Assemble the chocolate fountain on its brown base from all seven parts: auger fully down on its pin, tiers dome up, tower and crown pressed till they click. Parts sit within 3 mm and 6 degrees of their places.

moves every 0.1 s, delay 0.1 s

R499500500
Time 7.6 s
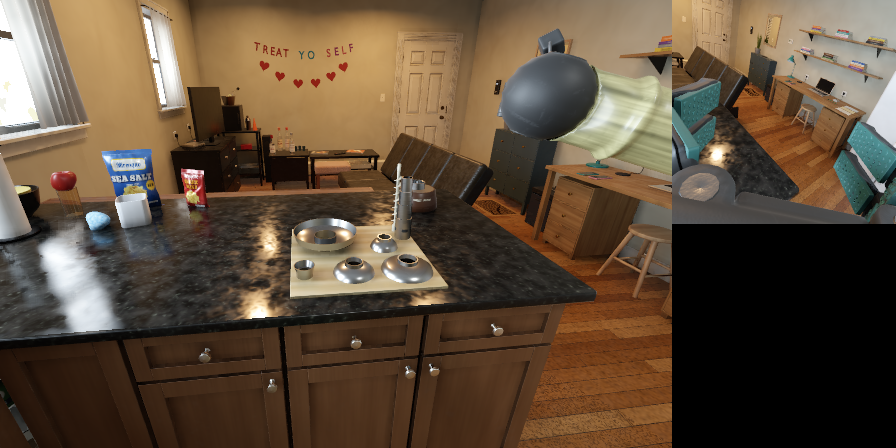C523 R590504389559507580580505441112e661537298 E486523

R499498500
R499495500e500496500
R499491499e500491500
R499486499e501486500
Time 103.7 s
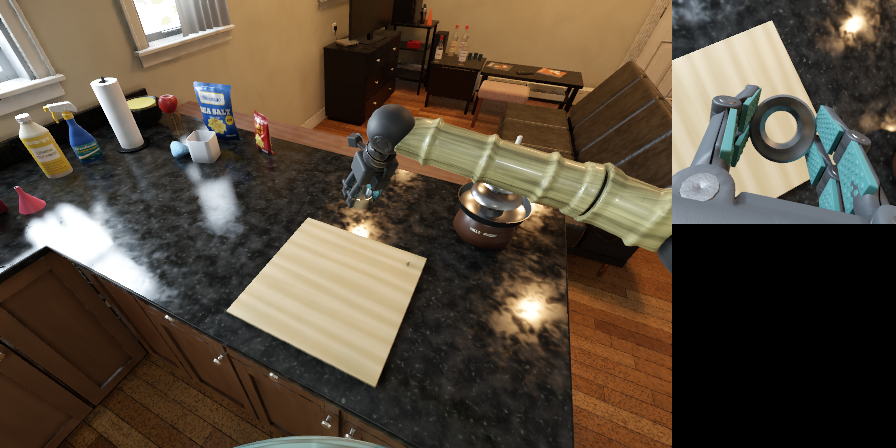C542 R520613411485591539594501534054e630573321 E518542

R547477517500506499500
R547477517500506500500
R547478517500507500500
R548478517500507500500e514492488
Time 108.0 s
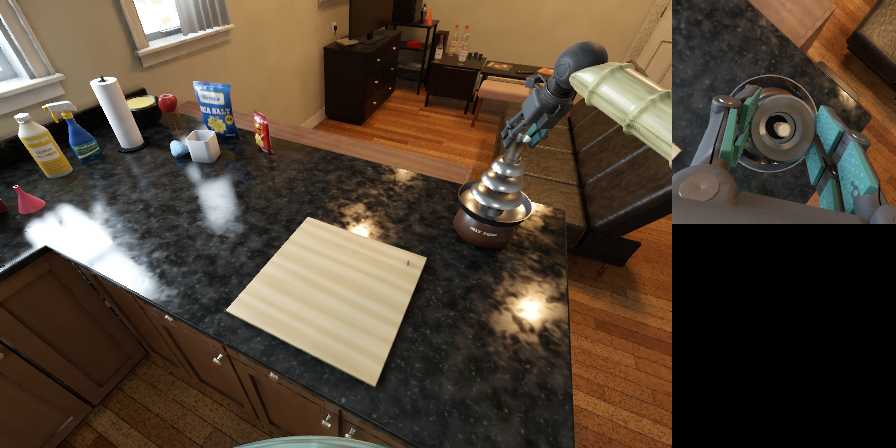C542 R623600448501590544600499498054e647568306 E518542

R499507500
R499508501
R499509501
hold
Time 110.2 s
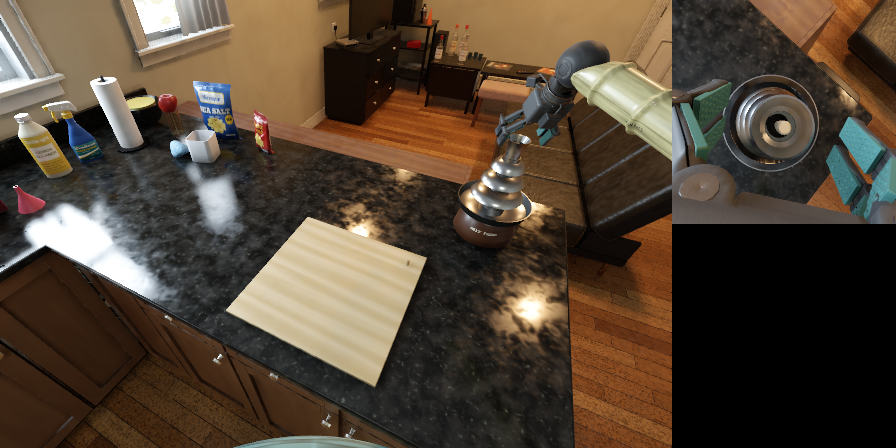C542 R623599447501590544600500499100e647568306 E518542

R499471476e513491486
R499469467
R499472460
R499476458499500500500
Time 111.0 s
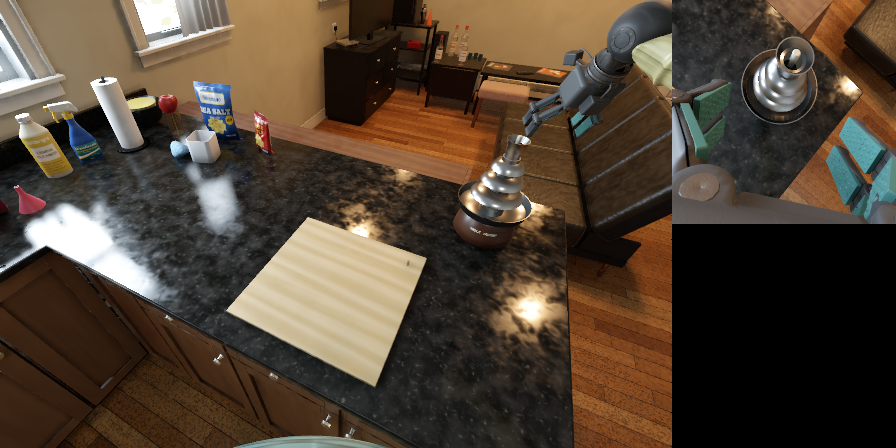C542 R622579420501590544600499498100e661560287 E518542

hold
R499499500
hold
hold
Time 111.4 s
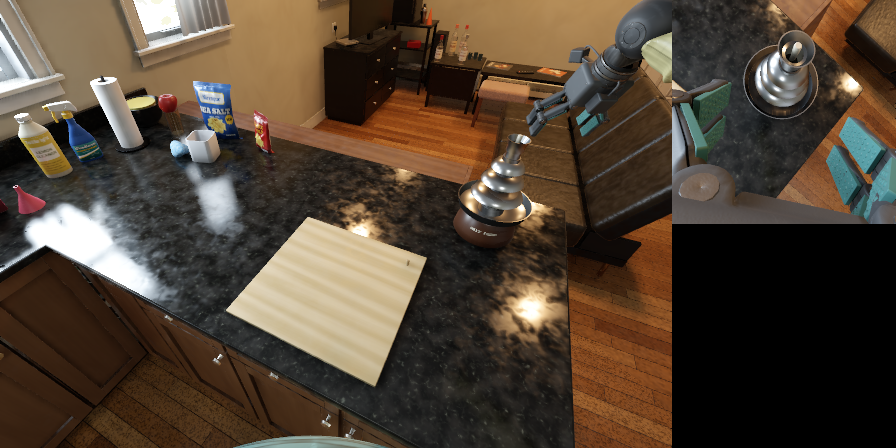C542 R622577418501590544600500498100e663560285 E518542

hold
hold
hold
hold
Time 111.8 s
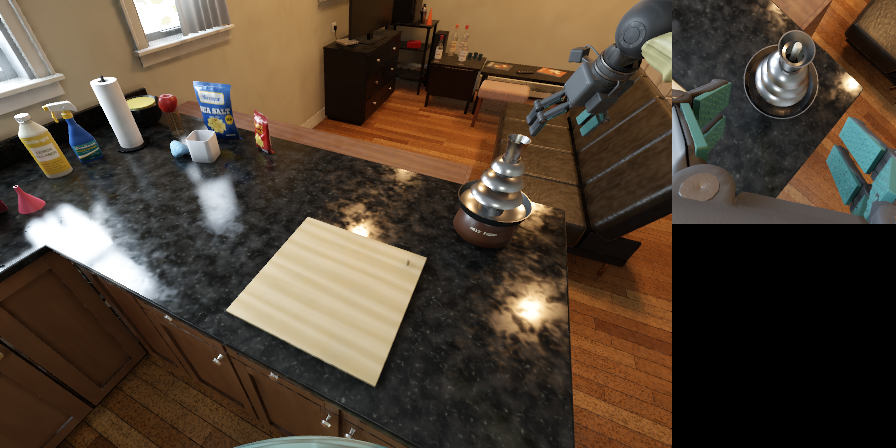C542 R622577418501590544600500498100e663560285 E518542

hold
hold
hold
hold
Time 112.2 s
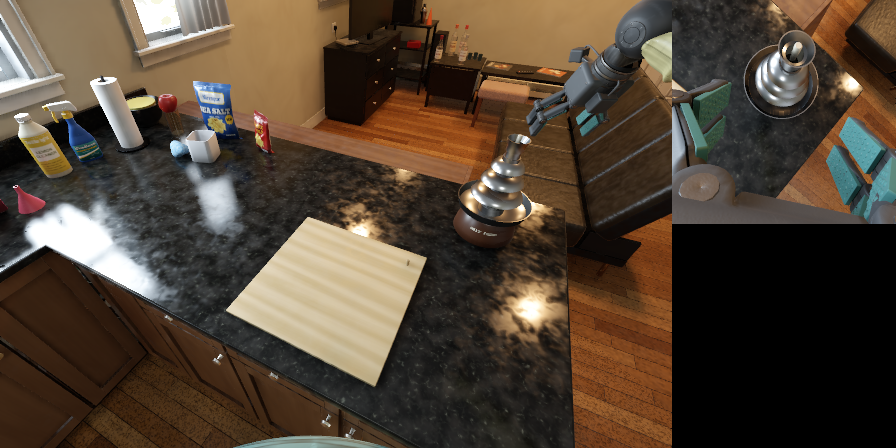C542 R622577418501590544600500498100e663560285 E518542

done
